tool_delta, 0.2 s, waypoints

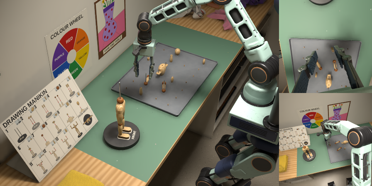R 25 1145 1469, -1 100 0, -97 -1 23, 53. Base. Camera 1339, 0 65 76, 100 0 0

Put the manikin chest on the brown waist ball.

R440487520501499511500 B500500500
